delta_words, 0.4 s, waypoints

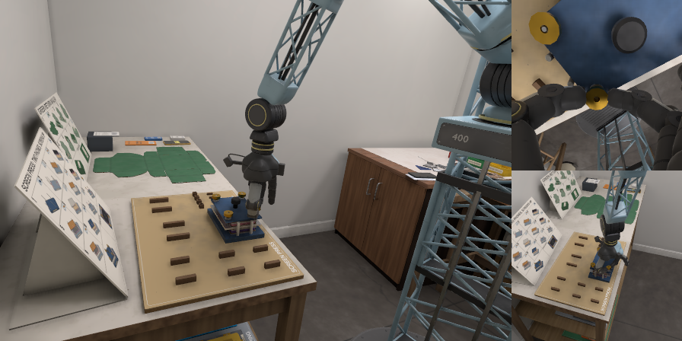R 37 394 795, 0 100 0, 20 0 98, 20, tips 0 -23 157, 30 101 173, 0 21 159, -30 100 174. Camera 472, 3 32 95, 100 -9 0

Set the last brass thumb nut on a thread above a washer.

R left 1 down 2 away 1 close 3t500502499i500501500m500499500r500500500
